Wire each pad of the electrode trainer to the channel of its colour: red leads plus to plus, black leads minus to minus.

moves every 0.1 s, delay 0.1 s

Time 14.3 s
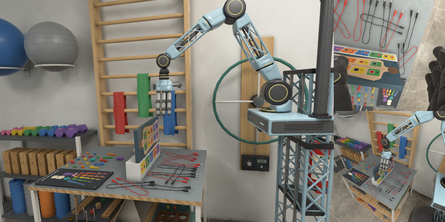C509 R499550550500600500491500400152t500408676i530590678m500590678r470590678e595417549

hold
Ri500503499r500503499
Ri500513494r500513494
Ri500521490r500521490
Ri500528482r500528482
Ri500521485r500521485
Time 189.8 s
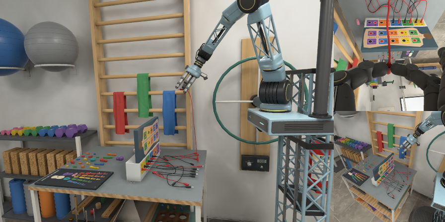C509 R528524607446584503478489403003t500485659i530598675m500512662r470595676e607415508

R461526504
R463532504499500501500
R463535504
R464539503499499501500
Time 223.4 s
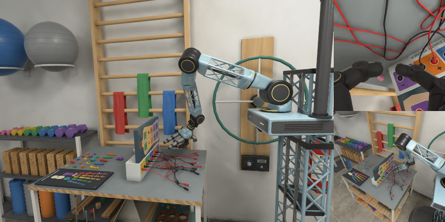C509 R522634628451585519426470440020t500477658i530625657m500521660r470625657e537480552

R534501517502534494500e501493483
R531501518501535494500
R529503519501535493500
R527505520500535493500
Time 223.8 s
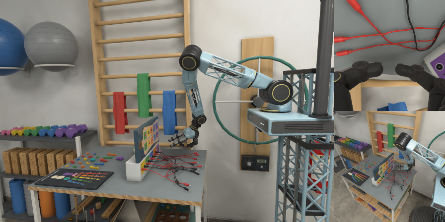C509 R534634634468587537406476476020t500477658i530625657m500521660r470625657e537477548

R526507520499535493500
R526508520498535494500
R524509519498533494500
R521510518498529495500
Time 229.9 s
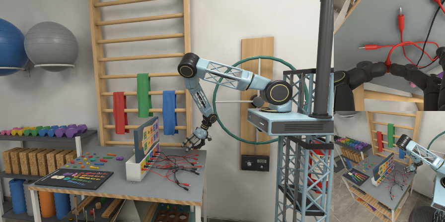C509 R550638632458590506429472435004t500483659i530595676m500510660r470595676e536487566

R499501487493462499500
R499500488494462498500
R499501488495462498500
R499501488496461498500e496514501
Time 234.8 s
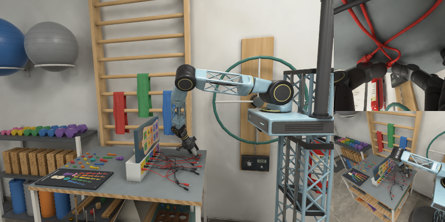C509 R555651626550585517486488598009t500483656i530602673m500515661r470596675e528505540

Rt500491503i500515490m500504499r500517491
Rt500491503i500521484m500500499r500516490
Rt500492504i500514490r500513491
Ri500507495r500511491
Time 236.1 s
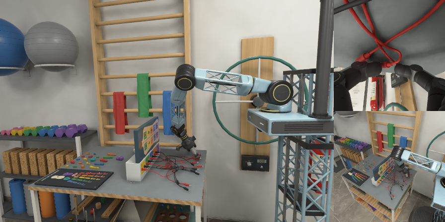C509 R555650626551585515486491599022t500474660i530625656m500519660r470625657e529501541

R499471500500500507500t500505498
R499483500499499508500t500506498
R499493501499500507500t500505498
R500498500500500505500
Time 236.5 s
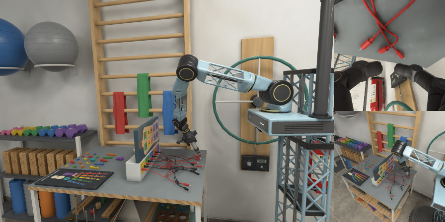C509 R554640626543589515486490598018t500478659i530625657m500519660r470625657e533488544

R500501500500500503500
R500501500e500499500
hold
hold
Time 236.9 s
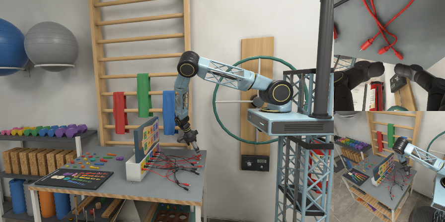C509 R554640626539591515486489598016t500479658i530625657m500519660r470625657e533486544

hold
R501498502500495500500
R503497504500489500500
R506496508500478500500
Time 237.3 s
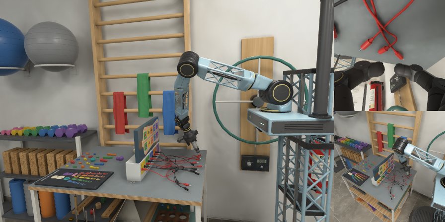C509 R554640627539591517482490598016t500479658i530625657m500519660r470625657e534485544

R508497512500470500500
R509500513500467501500
R509502512500470500500
R506504509500478500500
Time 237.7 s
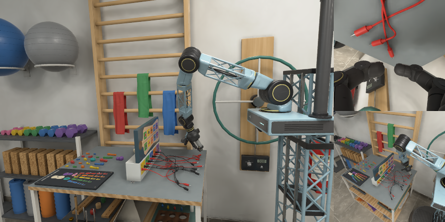C509 R557639631529591530445490583016t500480658i530625657m500519660r470625657e538477551

R503504505500486500500
R501502502
R501501500500498500500
R500500500
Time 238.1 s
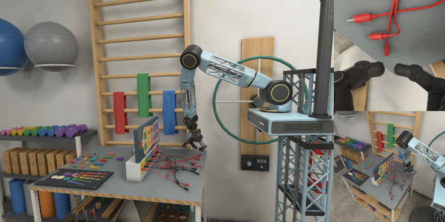C509 R558640633523591535432490572016t500480658i530625657m500519660r470625657e539475555

hold
hold
R501504500502500498500
R501509500505499496500
R500517499507499494500
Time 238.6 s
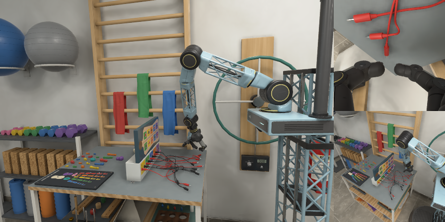C509 R558641634524590535431490572016t500480658i530625657m500519660r470625657e538477554

R500521500507499494500
R500523500
R501521501
R501517501
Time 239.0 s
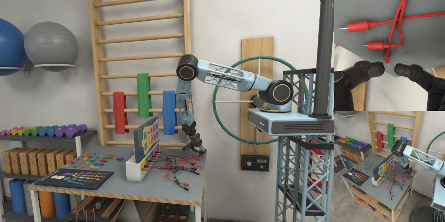C509 R559649634530585543430489571016t500480658i530625657m500519660r470625657e531494542

R501513501
R500507500
R501503500
hold
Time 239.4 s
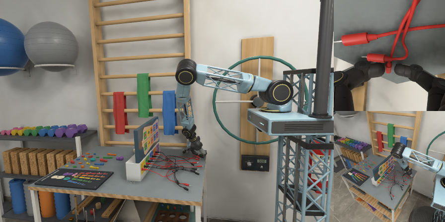C509 R559653634530585543430489570015t500480657i530625657m500519660r470625657e530497543

hold
Rm500498500
Rt500502501m500495500
hold
Rt500503501m500495500
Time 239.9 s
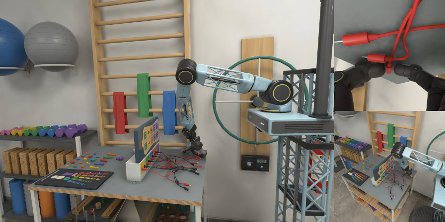C509 R559654634530586542430490570011t500481657i530625657m500516660r470625657e530496543

Rt500503501m500495500
Rt500503501m500495500
Rt500503501m500499500
Rt500499500i500499501m500498498r500499501
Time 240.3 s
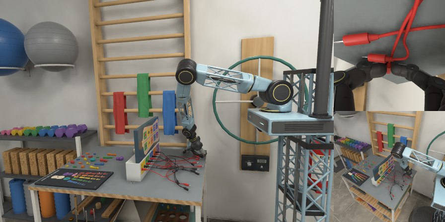C509 R559653634530586542430490570005t500484657i530625657m500512661r470625657e530496543

Rt500501499i500495504m500495497r500495504
Rt500500499i500492507r500492507
R500501501t500502500i500492506r500492507
R500498501i500492506r500492506
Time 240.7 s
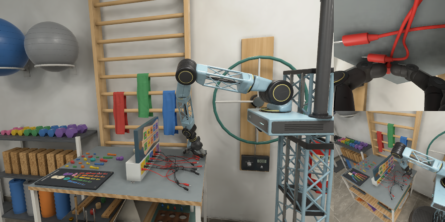C509 R559654634530586542430489570005t500483656i530620661m500512660r470620662e530496543

R500494500i500492506r500494505
R500490500t500503499i500492506r500495504
R500488500i500492505m500496499r500495503
Rt500502499i500495503m500498499r500499500
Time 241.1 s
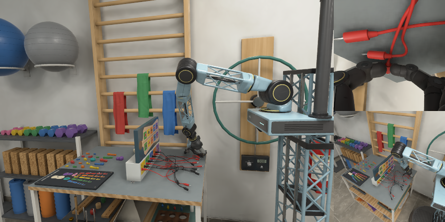C509 R559652634529586543430489570005t500483658i530613667m500511660r470613667e531495543

R500497500i500498501r500503498
Rr500508494
Ri500501499m500497499
hold
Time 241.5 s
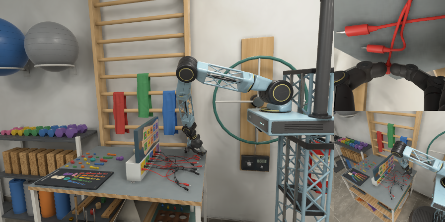C509 R559650634529586543430489570005t500483658i530608669m500511660r470611668e531493542

hold
hold
R500492500i500502499r500506496
R499483500500502500500t500504498m500494497
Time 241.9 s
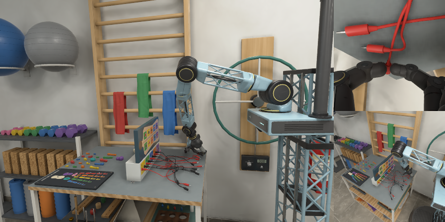C509 R559649634530585543430489570005t500483658i530609669m500511660r470611668e531492542

R497473499499507499500t500507497i500498501m500490495r500504497
R495471497499514499500t500509495i500492504m500487493r500498501
R491478496498523499500i500492505m500486492r500495504
R488488494497530499500t500511493i500492504m500483489r500493505e499503508
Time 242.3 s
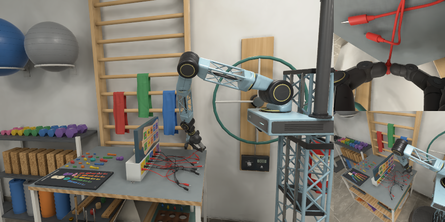C509 R558639633535586538439490579004t500484658i530606670m500511661r470614666e533486539

R487495494496535498500i500494504m500482489r500493505
R486497494496536499500t500513492i500495503m500481488r500497502
R486498493496537500500i500498501m500480488
R487498493496537501500t500514492i500500499m500479487r500502498
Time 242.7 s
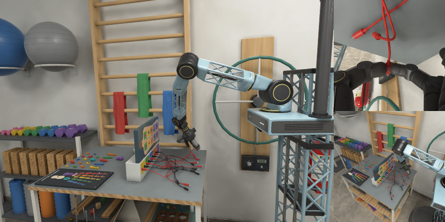C509 R553637630548586514482495598004t500484658i530599674m500511661r470607671e532490547

R487498494497537501500t500514491i500502499m500478486r500501499
R486498493497537501500r500499500
R485498493498537501500t500515490m500477484r500496502
R484498494498537502500
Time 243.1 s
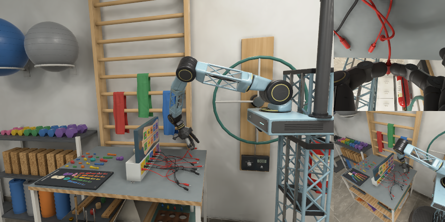C509 R548636626548587489526498596004t500484658i530600673m500511661r470608670e532493556

R482498494499537502500t500516490i500499501m500476484r500495503
R480498494500537501500t500516489i500498501m500475483r500495503
R479498494501537500500
R479498494501537500500t500517488i500498501m500474481r500496502
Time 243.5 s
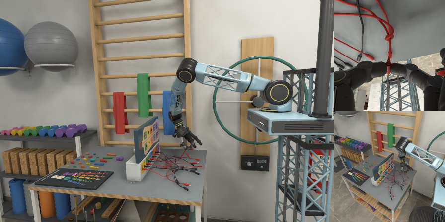C509 R539635623533588465574498567004t500484658i530600674m500511661r470602673e534494567

R479497494501537500500i500498501m500473481
R479497494501537499500
R479498494502537498500t500518487i500497501m500472480r500497501
R479499494501537497500
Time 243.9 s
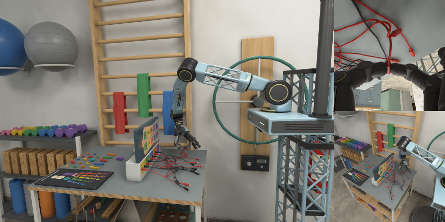C509 R530634620514588455598496521004t500484658i530598675m500511661r470599675e536492570

R480500495500537496500i500498501r500497501
R480500497500536495500
R480500499499536494500
R480499500498536494500
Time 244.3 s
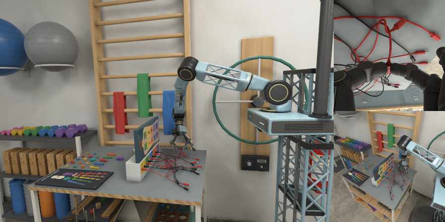C509 R521634619496588453595489471004t500484658i530595676m500511661r470596676e536491570

R481500503497536494500e500501499
R481500504497535494500
R481500504495535494500
R481499504494535495500
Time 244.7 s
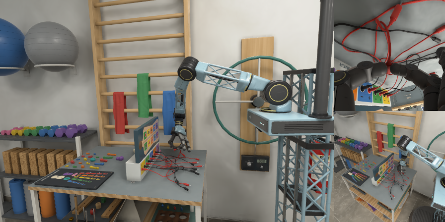C509 R513634620481587455568479430004t500484658i530595676m500511661r470596676e536491570

R482500506493535496500
R482501506493535496500
R482505509492535497500
R481508512492533498500
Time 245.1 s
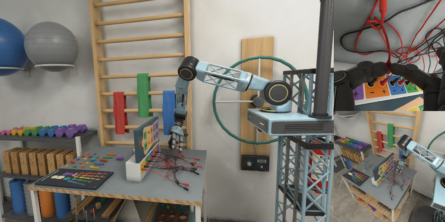C509 R505634622466585460525467409004t500484658i530595676m500511661r470596676e537490572

R481513514493527499500
R479515513495520500500
R482513510497512501500
R487508506499506501500
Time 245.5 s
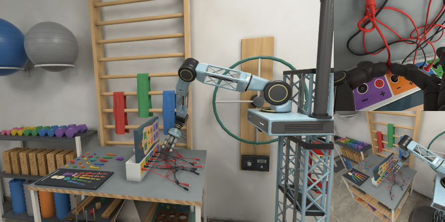C509 R496639628454582466492459409004t500484658i530595676m500511661r470596676e537495577

R493503503500502501500
Rt500515490i500498501m500477485r500497501
Rt500512492i500495502m500482489r500494503
R500500500500500500500t500509494i500496501m500486492r500495502
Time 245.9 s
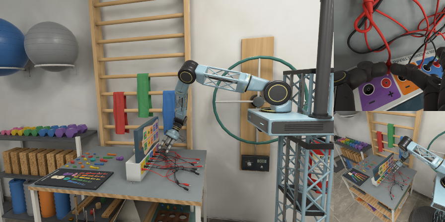C509 R494641629452582467489458410004t500484658i530595676m500511661r470595676e537496577

Ri500498500r500498501
Ri500501499r500502499
hold
R497496503500498499500i500503499r500503499
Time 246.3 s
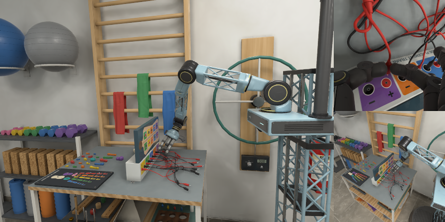C509 R494641629452582467489458410004t500484658i530592677m500511661r470592677e537496577

R492492507500495497500
R488492508
R489496504500498498500
R492500501
